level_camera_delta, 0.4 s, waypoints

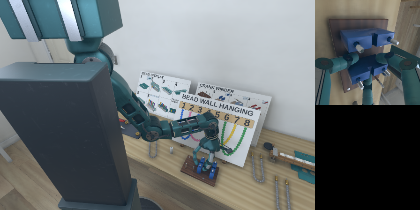R 206 697 493, -29 87 -39, -78 -45 -43, 38, tips 0 -28 152, 23 14 152, -24 14 152. Base. Camera 738, -2 56 83, 100 3 0

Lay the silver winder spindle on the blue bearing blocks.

R501491502500500500501t500500500i501501500m499501500 B500500500
